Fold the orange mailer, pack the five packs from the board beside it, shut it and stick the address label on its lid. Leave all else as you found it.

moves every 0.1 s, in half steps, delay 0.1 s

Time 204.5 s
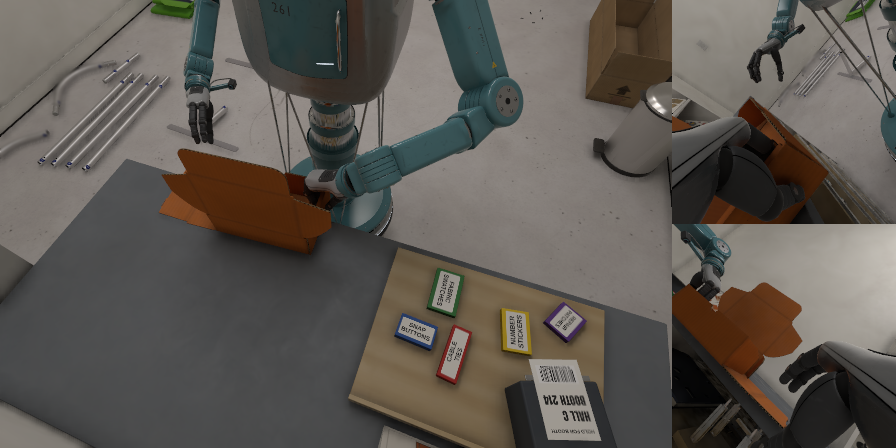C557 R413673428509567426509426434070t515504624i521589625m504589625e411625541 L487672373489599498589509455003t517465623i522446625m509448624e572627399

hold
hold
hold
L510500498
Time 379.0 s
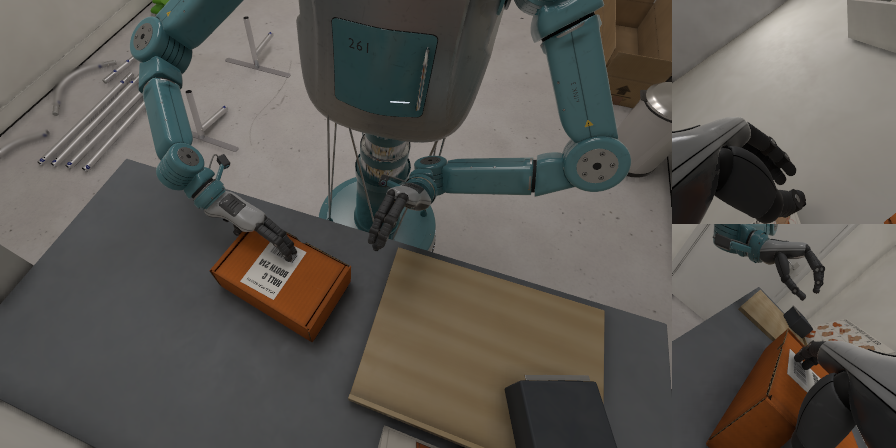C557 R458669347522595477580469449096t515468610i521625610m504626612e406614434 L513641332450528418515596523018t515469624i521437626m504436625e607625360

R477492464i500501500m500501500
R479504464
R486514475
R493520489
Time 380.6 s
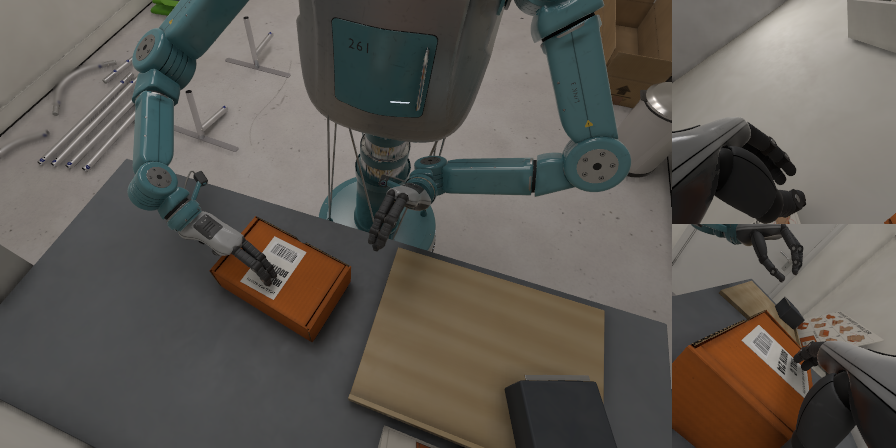C557 R449667332521595478581471449096t515468610i521625611m504626612e411614422 L513641332450528418515596523018t515469624i521437626m504436625e607625360

R498522499
Ri500501500m500499500
hold
Ri500499501m500497501
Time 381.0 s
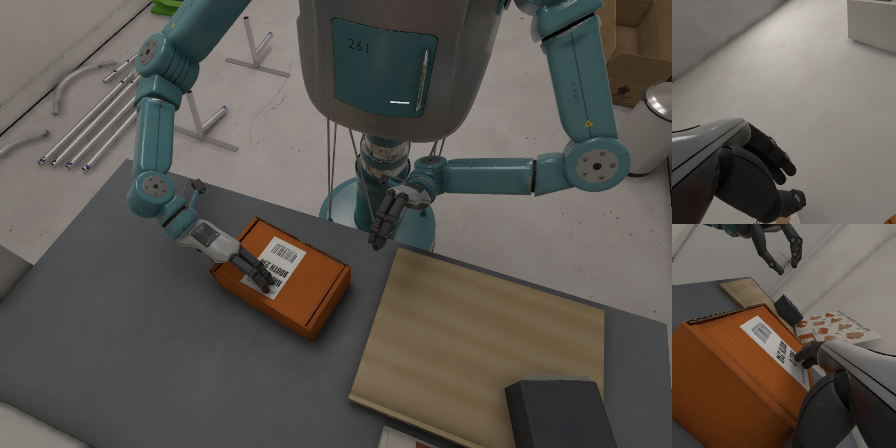C557 R448670331522595477580469449096t515468610i521627610m504629611e413615420 L513641332450528418515596523018t515469624i521437626m504436625e607625360

Ri500498501m501496501
Rm501496502
Ri500497501m501496502
Ri500497502m500495503
hold
R500498502m500495503 L503496497t500506500i500495500m500495500
R499478502i500497502m500495503 L512490491t500512500i500489500m500489500
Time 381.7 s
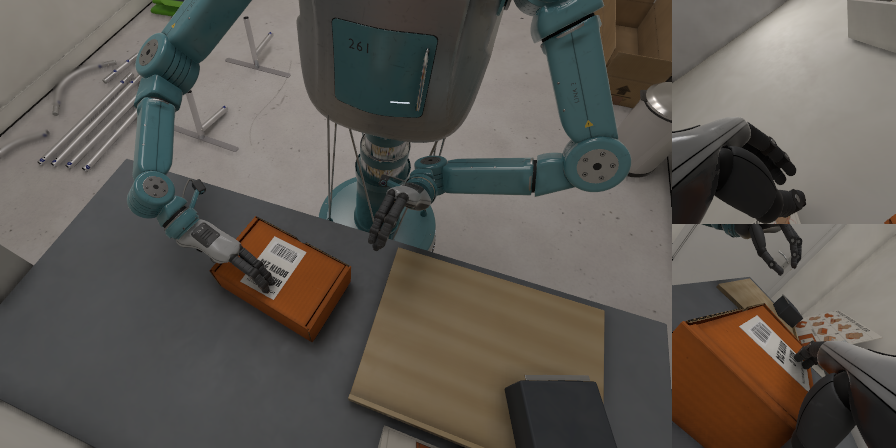C557 R448669331522595477580469449096t515468610i521626610m504628611e413615420 L513641332450528418515596523018t515470624i521436626m504436625e607625360

R495452505 L518484488t500516500i500484500m500485500
R491428513i500501500m501500500 L520480489t500516500i500484500m500484500
R484414520m500502499 L520480489
R479406524i500501499m500503498 L520482489
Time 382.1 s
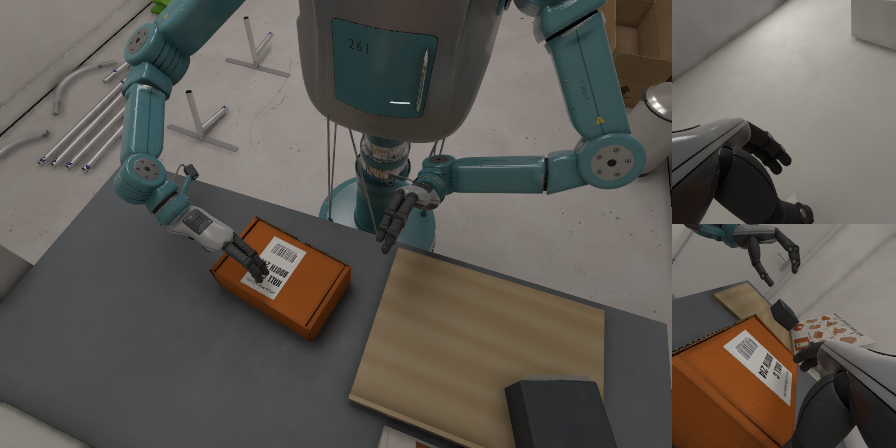C557 R446658333521595478581471449096t515468610i521625611m504624613e409611422 L517637330450528418515596524053t515487625i521419626m504419625e611622360

R474414535e463454536 L519482487
R467428551 L519482487
R459446568 L519482487
R453462577 L520482489
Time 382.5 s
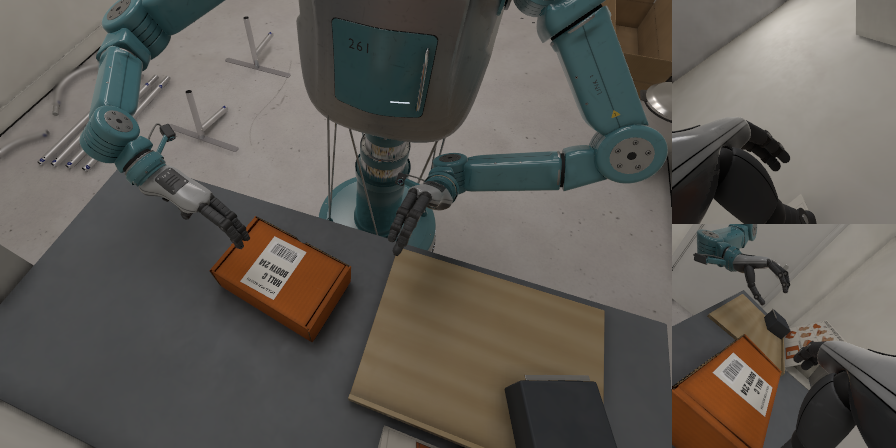C557 R440641341520595478581471448096t515468610i521625611m504626611e401601431 L521633327450528418515596523059t515490625i521416626m504416625e615618359

R450472582 L516486490
R450474584
R460480565
R481490531
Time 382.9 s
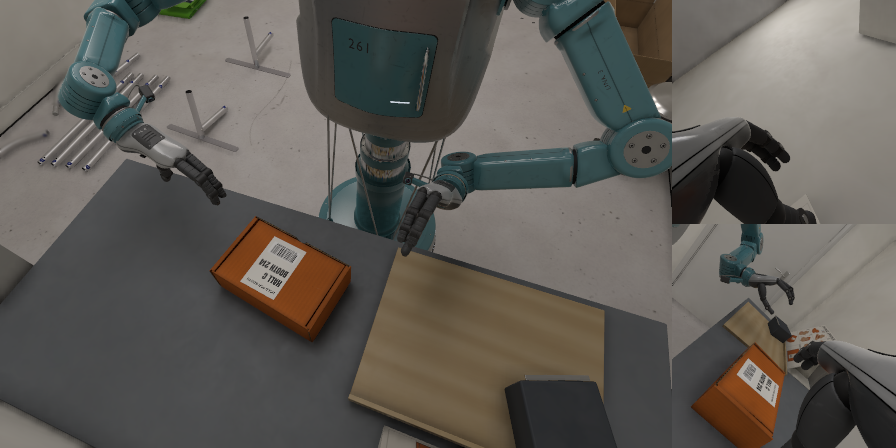C557 R429634359520595478580471448096t515468610i521625611m504626611e395595448 L524631326450528418515596523059t515490625i521416626m504416625e619615359

L500500500
hold
hold
hold
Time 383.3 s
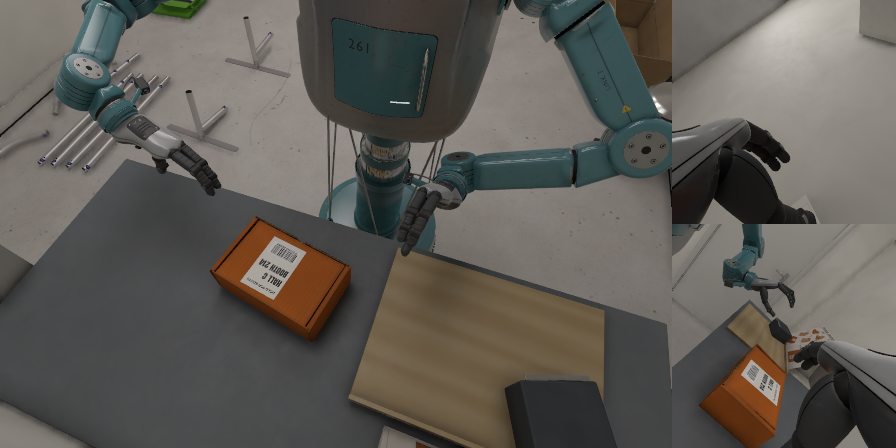C557 R428634361521595478581471448096t515468610i521625611m504626611e395593452 L524631326450528418515596523059t515490625i521416626m504416625e619615359

hold
hold
hold
hold
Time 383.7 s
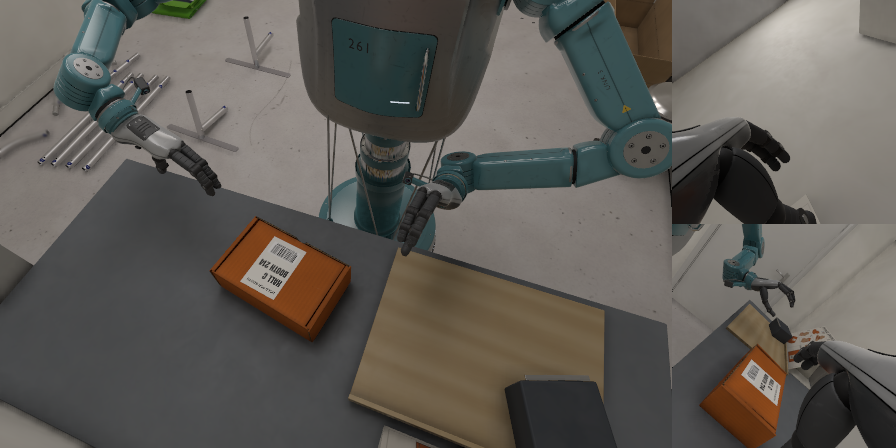C557 R428634361521595478581471448096t515468610i521625611m504626611e395593452 L524631326450528418515596523059t515490625i521416626m504416625e619615359

hold
hold
hold
hold
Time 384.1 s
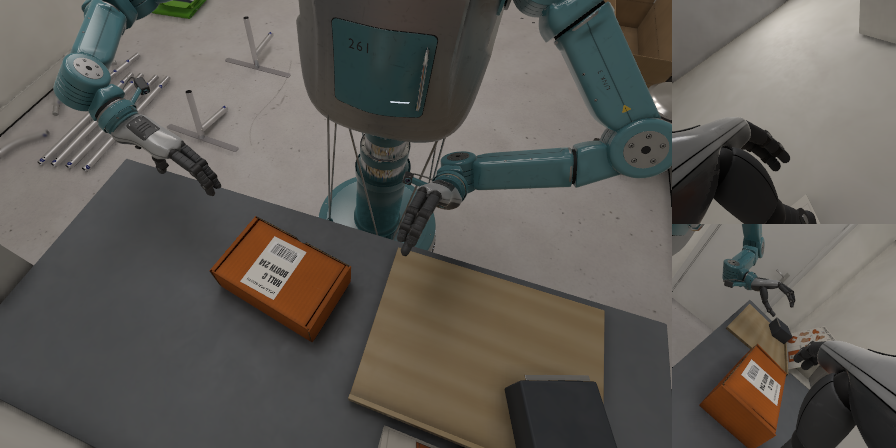C557 R428634361521595478581471448096t515468610i521625611m504626611e395593452 L524631326450528418515596523059t515490625i521416626m504416625e619615359

done
